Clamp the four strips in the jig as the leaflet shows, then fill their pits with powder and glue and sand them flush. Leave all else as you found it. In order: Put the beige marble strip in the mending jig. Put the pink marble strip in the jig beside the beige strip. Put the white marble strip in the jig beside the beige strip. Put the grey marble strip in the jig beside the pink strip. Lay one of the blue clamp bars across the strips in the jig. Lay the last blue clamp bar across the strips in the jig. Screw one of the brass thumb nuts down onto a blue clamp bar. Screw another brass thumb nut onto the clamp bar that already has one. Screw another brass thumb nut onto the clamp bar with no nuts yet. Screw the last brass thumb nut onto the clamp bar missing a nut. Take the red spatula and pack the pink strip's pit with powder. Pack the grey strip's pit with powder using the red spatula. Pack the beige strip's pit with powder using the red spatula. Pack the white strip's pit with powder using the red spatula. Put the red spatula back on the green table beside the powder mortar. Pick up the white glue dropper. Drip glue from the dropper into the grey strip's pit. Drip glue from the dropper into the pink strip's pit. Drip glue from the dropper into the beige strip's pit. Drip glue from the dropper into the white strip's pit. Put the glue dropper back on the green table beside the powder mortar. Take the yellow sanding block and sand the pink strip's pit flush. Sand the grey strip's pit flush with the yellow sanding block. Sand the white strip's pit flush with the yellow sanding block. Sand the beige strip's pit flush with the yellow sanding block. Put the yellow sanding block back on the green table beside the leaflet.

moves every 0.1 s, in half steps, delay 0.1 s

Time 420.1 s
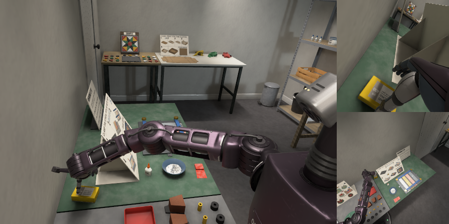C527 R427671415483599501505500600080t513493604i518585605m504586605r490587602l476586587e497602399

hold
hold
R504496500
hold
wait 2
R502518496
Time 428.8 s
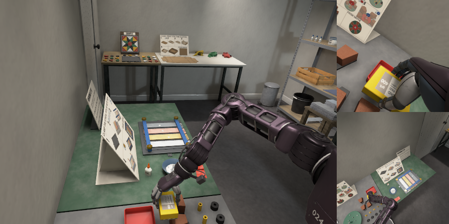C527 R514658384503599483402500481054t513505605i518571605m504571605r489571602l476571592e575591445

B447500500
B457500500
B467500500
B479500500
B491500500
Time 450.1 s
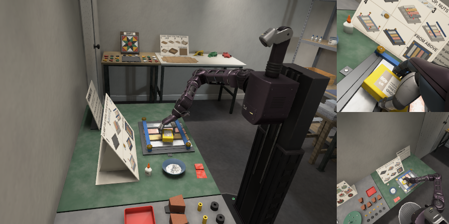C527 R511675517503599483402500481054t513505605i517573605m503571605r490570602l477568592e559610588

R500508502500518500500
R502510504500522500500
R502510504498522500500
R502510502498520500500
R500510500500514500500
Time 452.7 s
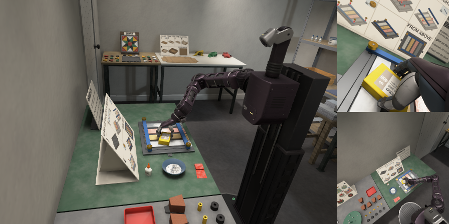C527 R512680517499598481400499502054t516506604i517573605m503571605r490569602l477568592e561617586

R496516500t500541490i500476497m500489499r500495499
R449516489
R427516485
R455518492
R512516505
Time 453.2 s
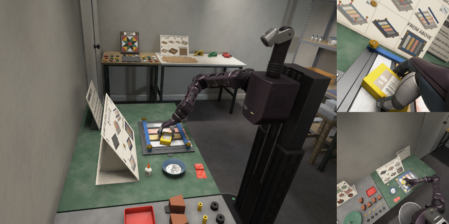C527 R508680517499598481400499502054t517504604i517571605m503570605r490568602l478567592e558617583

R555516515r500495500l499499500
R575518517t499540489i500476496m501488498
R551518513
R498518500t499540489m500489498r500495500l500498500
R453518491
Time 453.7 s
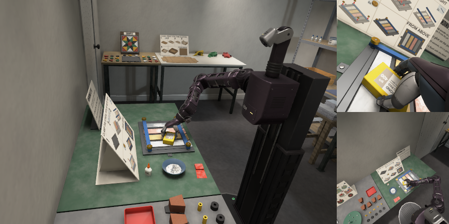C527 R515681519498598481400499502054t518507605i518574605m503572605r490569602l477567592e563618587

R429516489
R452516493i499478497r500495500l500501500
R508516505
R553518515
R576518519
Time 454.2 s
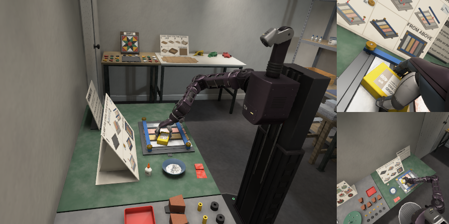C527 R508681518499598481400499502054t519506604i517573605m503571605r489568602l477566592e561618586

R553518513
R498518500
R453518489
R429518487
R455518492
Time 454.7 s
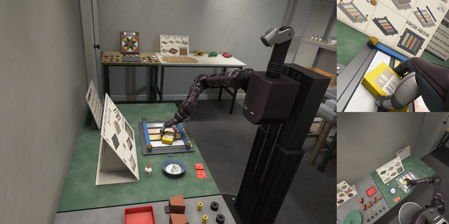C527 R512681519499598481400499502054t519505604i516572605m503570604r489567602l477567592e562618586

R508518503
R553516511
R577518515
R553518509
R498518498
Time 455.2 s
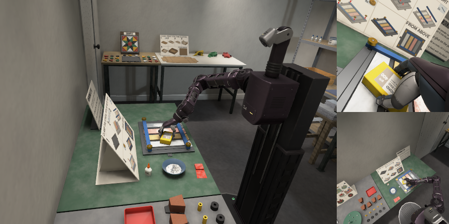C527 R515681520498598481400499502053t519507604i516574605m503571605r489569602l477567592e564619588

R453518487
R431518483
hold
R508518501
R553518509
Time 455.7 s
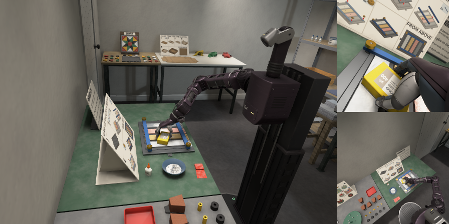C527 R506681518499598481400500502053t519505604i516572605m502569604r489567602l477567592e560620584

R577518511
hold
R500518496
R469518491
R473518491
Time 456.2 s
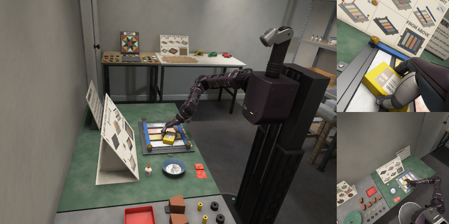C527 R515681519499598481400499502053t519506604i516573605m502570604r489568602l477567592e564620587

hold
hold
hold
R494518499
R470518495502502496500
R452516493503502494500
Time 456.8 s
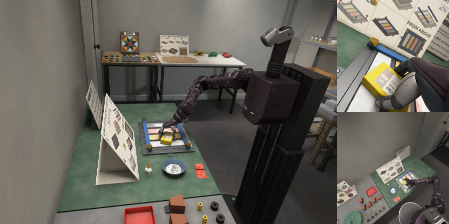C527 R511681518499598481400499502053t519505604i516572605m502570604r489567602l477567592e562620585

R484518498
R533518507
R569518513
R575518511
R528518503
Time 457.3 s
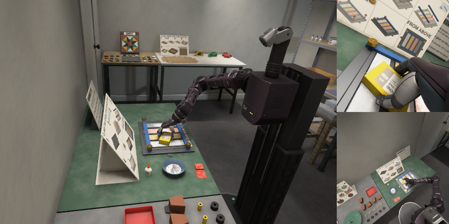C527 R512681518499598482400500503053t520507604i516574605m503571604r489569602l477567592e563621586

R475518492
R439518484
R433518484
R478518494
R533518507
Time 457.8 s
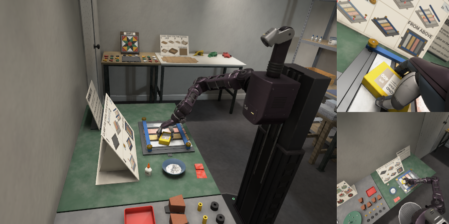C527 R507681517500598482400501503053t519505604i516572605m503569604r489567602l477567592e560622583

R569518515
R573518515
R528518505
R475518494
R439518488
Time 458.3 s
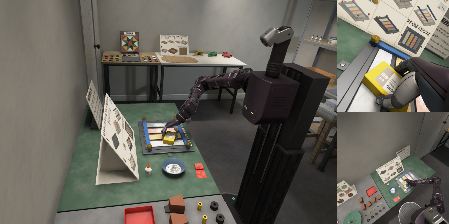C527 R515682519500598482400500503053t519505604i516572605m503570604r489568602l477567592e564622586

R433518488
R478518498
R533518509
R569518517
R573518517
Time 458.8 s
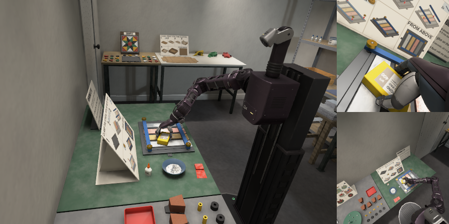C527 R508682517500598482400500503053t520506604i516573605m503571604r489569602l477567592e562622584

R527518507
R474518496
R439518490
R433518489
R478518498
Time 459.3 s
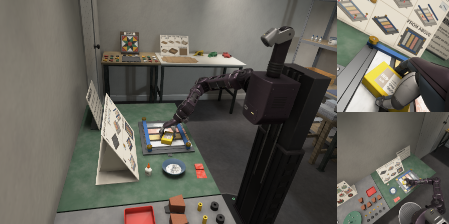C527 R511682518500598482400501503053t519505604i516572605m503570604r489567602l477567592e563623585

R533518509
R569518517
R573518517
R527518507
R474518496
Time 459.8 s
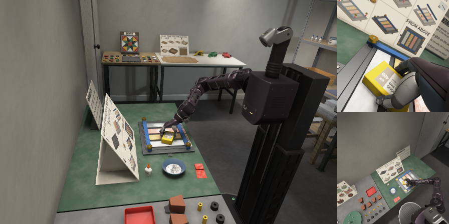C527 R516682520499598482400500503053t520507604i516574605m503571605r489569602l477567592e566623588

R439518488
R431518487
R478518498
R533518507
R569518515
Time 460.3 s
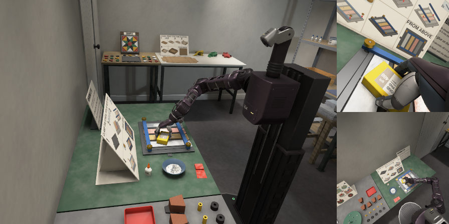C527 R506682518500598482400501503053t519505604i516572605m503570604r489568602l477567592e562624584

R573518515
R528518505
R475518492
R439518484
R433518484
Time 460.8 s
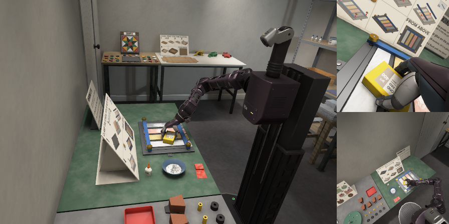C527 R514682520500598482400501503053t519505604i516572605m502570604r489568602l477567592e566624587

R478518494
R534518505
R569518511
R575518511
R528518503
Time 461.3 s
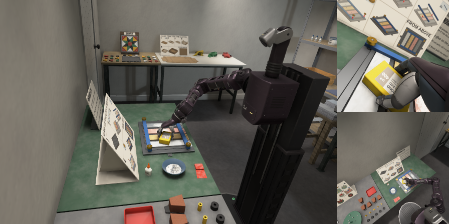C527 R513682519500598482400500503053t520507604i516574605m503572605r489569602l477567592e567624587

R479518492
R467518491
R478518494
hold
hold
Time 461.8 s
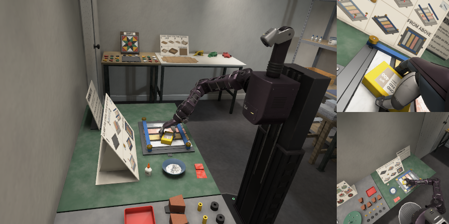C527 R512682519500598482400501503053t519505604i516572605m502570604r489567602l477567592e565625585

hold
R500490500
R501474506
R496450524500502498500
R494432546500506500500
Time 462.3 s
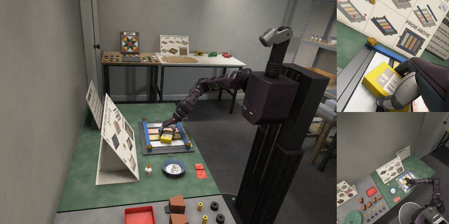C527 R511679520501598482400502503054t519506604i516573605m502571605r489568603l477567592e565624586

R485432571500514500500
R480444586500520500500
R475454590500522500500
R476458584500520500500
R482468565500516500500
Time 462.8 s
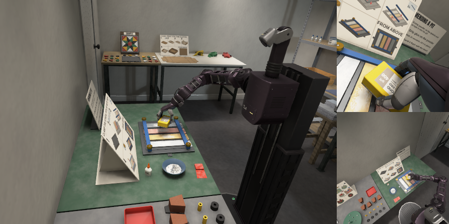C527 R506664540499598482402502517054t519506604i516573605m502571605r489568603l477567592e571612596

R488478541500512500500
R494490520
R497496506502502500500
hold
hold
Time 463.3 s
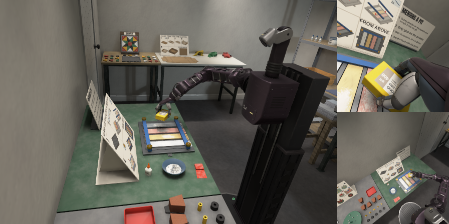C527 R504660548497598482403502524054t519506604i516573605m502571605r489568603l477567592e574608599

R502500498
R502504498500496500500
R500512500500490500500
R498522504500480500500
R498532504500472502500
R497540506500466502500
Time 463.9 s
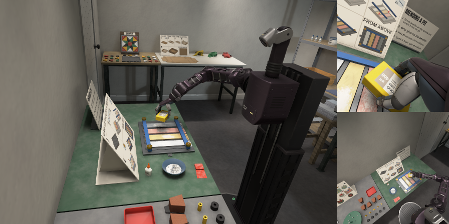C527 R504663548499598482401502517054t519506604i516573605m502571605r489568603l477567592e575608600

R496544504500462500500
R495544506500462500500t499540490m501489498l500499500
R495542506500464502500
R498540504500470502500
R498540502500478502500e491506493
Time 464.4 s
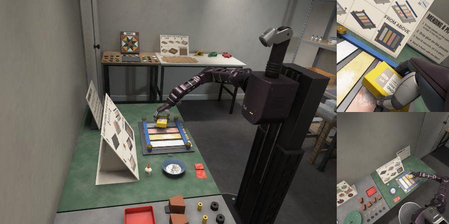C527 R503674550504598482401501485054t519506604i516573605m503571605r489568603l477566592e575609599

R498536502500488502500
R500528500
R502518498
R502508498
hold
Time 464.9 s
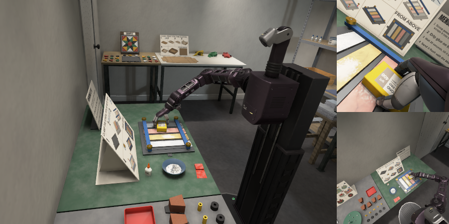C527 R502682550504598483403500475054t519506604i516573605m503571605r489568603l477566592e574612598

R502502498500500498500
hold
Rt500541490i501476497
Rt500531495i501482499m501492499r500495499
Rt500511500i500494500m500497500r500498500
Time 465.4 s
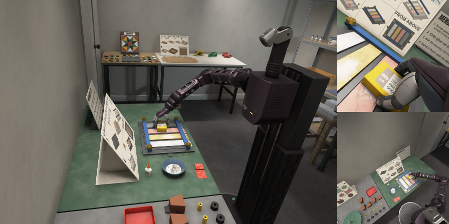C527 R502682550505598482403500474053t519506604i516573605m503571605r489568603l477566592e574612598

R502500498t499499500i500501500m500501500r500501500l500501500
Rt499497500i499503500m500503500r500504500l500504500
R502498498t500496499i500505500m500505500r500506500l500505500
R503494494502510500500t497487499i500513500m500514500r500514500l500514497
R503488492502522500500t495491500i501509500m500510500
R505486490500528500500t495496500i501502500m501505500
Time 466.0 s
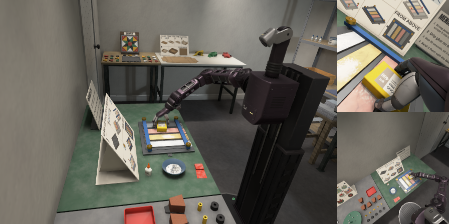C527 R502681550504598483402501479075t518495604i516584606m503581605r489579603l477577591e574612598

R505486490500526502500t496502500i501497500
R503492492502518502500i501500499
hold
R500498498t499501500
Rt500507500i500503498m500495500r500496500l500491503
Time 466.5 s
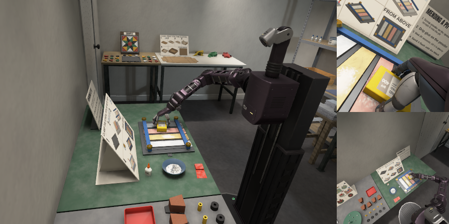C527 R503679549501599483400500495073t513495604i517580607m504583605r489583603l477581589e575613598

Ri500503498l500487503
Rt500507500i500503498m500495500l500489502
Rt500507500i500503498m500495500r500496500l500494500
Rt499502500i500504498m500495500l500501500
Ri500504498m500495500r500496500
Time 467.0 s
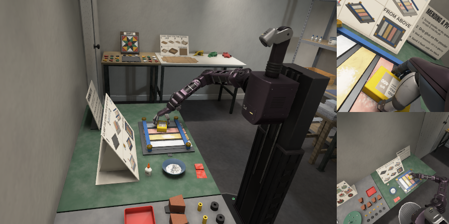C527 R503679549501599483400500494063t513502604i517579607m504577605r489579603l477570592e575613598

Ri501508498m500495500r500496500
Rt500503500m499500500r500499500l500502500
Rt501518499i500499500m500497499l500505499
Rt502533495i499487502m500493499
Rt503540490i499480502m501487498
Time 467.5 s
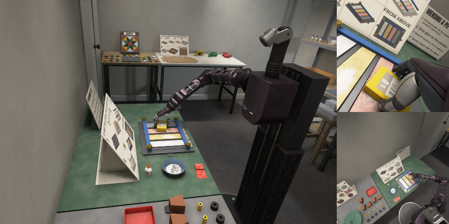C527 R503679549501599483400500494059t514508604i518582606m503575605r489575603l476575591e575613598

Rt501534491m501482497r501493500
R488502495t501535490i500482501m501478497l500497501
R461508490
R465512491t501537489i500484501m501480497
R508516499i500486500r500494499
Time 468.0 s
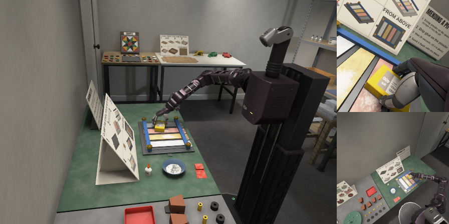C527 R500679548501599483400500494054t515509605i517577607m503575605r489574603l476574591e573614596

R551518509
R575518513
R557516512t498537489i500484501r500493500l501499500
R502518500
R455518490
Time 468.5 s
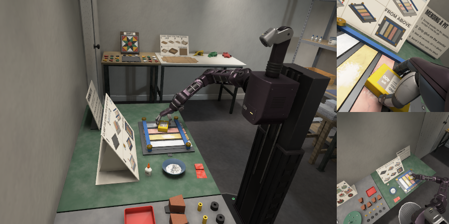C527 R507679549499598483400498494054t517511604i517578607m503576605r489574602l477573592e577612599

R429518485t500539488i500484500m500485498
R447518487
R502518498
R551518509500500498500
R575518513
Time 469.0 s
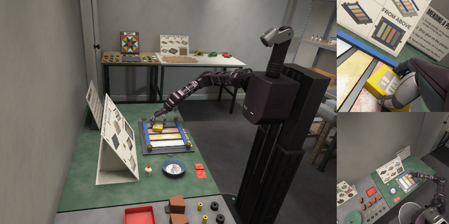C527 R499680548500598483400499494054t517511604i517578606m503576605r489574602l477573592e574614597

R557518510
R504518498
R457518490
R431518485
R449518489
